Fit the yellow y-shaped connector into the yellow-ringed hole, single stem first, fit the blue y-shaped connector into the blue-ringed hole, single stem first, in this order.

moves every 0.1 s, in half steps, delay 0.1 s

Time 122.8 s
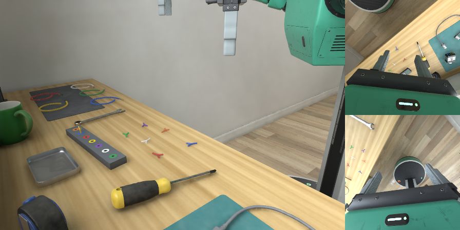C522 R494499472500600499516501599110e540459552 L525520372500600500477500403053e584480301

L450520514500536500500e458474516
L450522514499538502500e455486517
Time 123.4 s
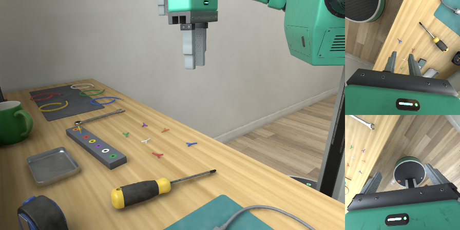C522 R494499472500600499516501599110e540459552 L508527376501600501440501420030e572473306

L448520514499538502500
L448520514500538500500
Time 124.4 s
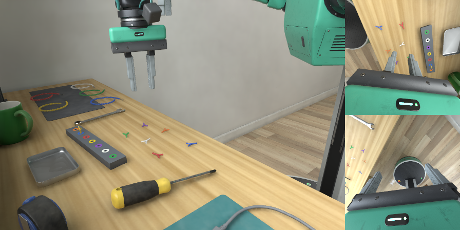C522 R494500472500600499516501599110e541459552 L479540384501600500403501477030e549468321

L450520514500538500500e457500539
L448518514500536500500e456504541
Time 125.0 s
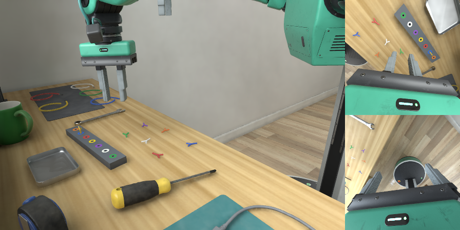C522 R494499472500600499516501599110e541459552 L462547388501600500402501518030e537470332

L447520515502538501500
L448520514499536502500e462518548
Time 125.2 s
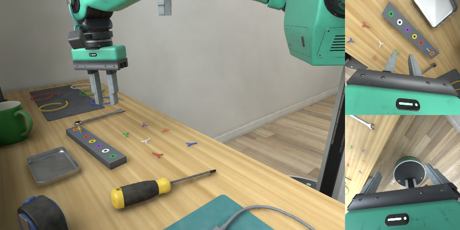C522 R494499472500600499516501599110e541459552 L457550389501600501405501532030e533472336

L447520515499538502500e462516552
L450520514499538502500
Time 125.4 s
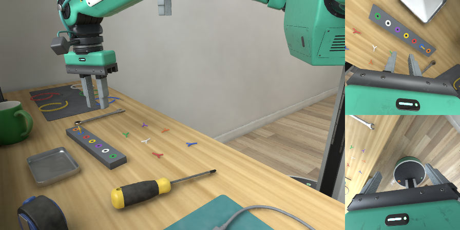C522 R494499472500600499516501599110e541459552 L451552391501600500410501545030e529474341

L450520514501538503500
L450522514501536503500
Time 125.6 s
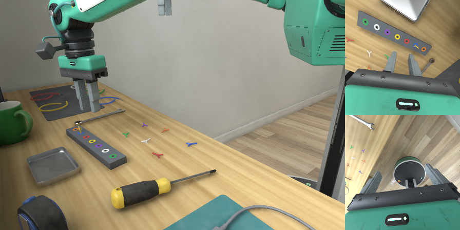C522 R494499472500600499516501599110e541459552 L445555392501600500418500557030e525476346

L460520513500530500500
L473518509499524502500
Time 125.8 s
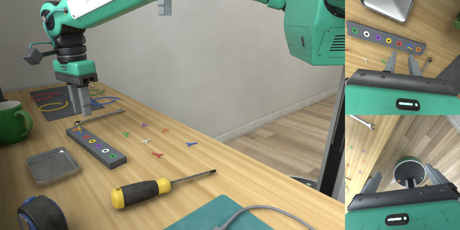C522 R494499472500600499516501599110e541459552 L440558394500600501426500567030e522479351

L487510504499514502500
L496504503499506502500
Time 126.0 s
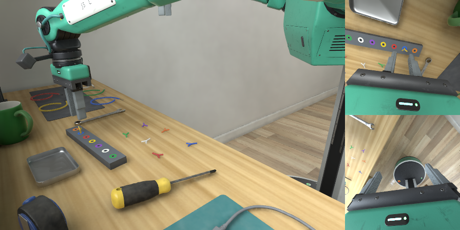C522 R494500472500600499516501599110e541459552 L437560394500600500431500573030e520481354

hold
L502498501500502500500
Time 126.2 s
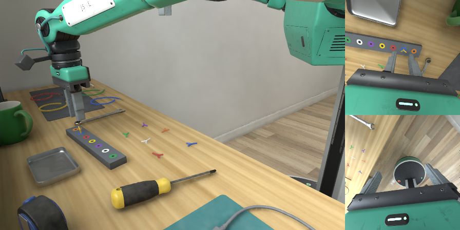C522 R494499472500600499516501599110e541459552 L437560394500600500432500574030e520482355

hold
hold
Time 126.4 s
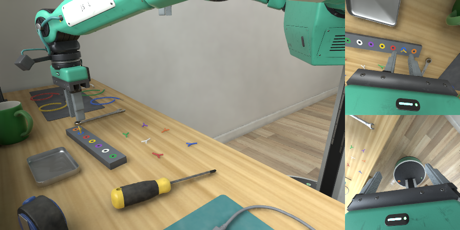C522 R494499472500600499516501599110e541459552 L437560394500600500433500574030e520482355

hold
L504496502
hold
L505494503
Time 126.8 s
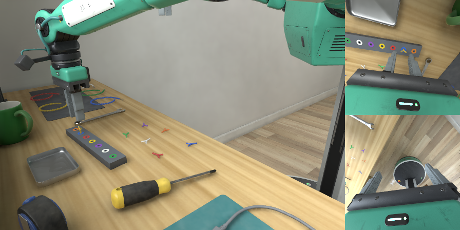C522 R494499472500600499516501599110e541459552 L437560394500600500433500574030e520482355

L505494503
L505494503
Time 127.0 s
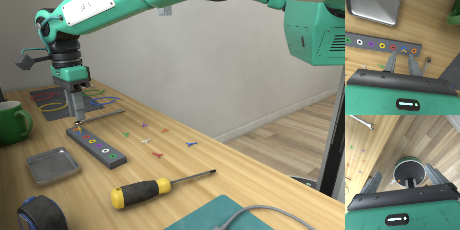C522 R494499472500600499516501599110e541459552 L437560394500600500433500574030e520482355

hold
hold
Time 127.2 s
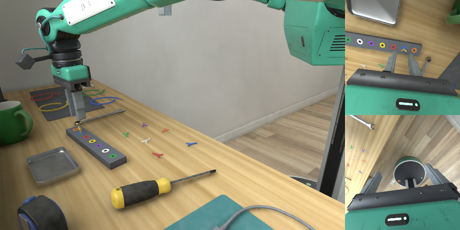C522 R494499472500600499516501599110e541459552 L437560395500600500433500574030e520482355

L502498501500500500497
L501506503
